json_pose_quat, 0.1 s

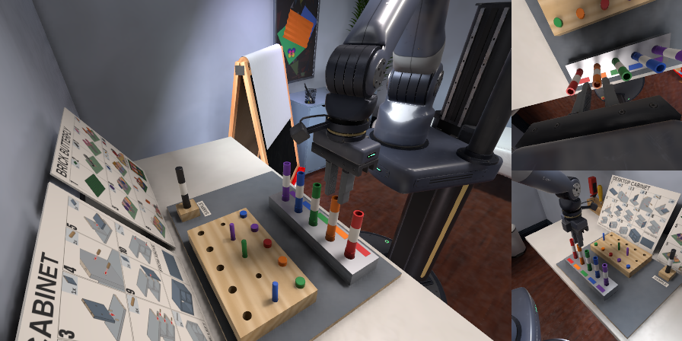R 395 270 171, -1 0 -100, 34 -94 -1, 24. Base. Camera 613 640 471, -14 -84 -52, -98 18 -3
{"arm": {"position": [0.395, 0.270, 0.171], "rotation": [0.003, -0.985, -0.174, 0.006], "gripper": 0.024}, "base": [0.000, 0.000, 0.000]}

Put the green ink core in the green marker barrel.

{"arm": {"position": [0.402, 0.270, 0.172], "rotation": [-0.001, -0.985, -0.174, 0.003]}}
